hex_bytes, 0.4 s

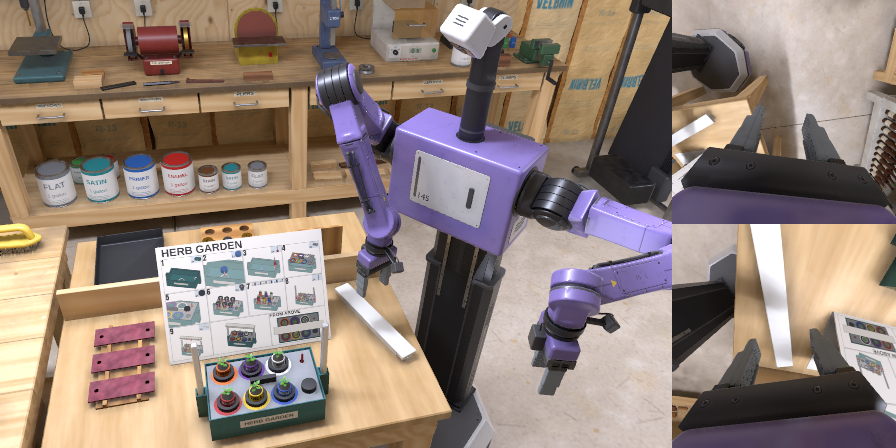R 139 1004 1120, -3 100 2, -78 -1 -63, 70. L 425 839 700, 0 100 0, -10 0 -100, 54. Base. Camera 1152, 2 59 81, 100 -4 0

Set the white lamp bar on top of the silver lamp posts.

80B7BC89D81080C86541A8008008008008008006BB800800800
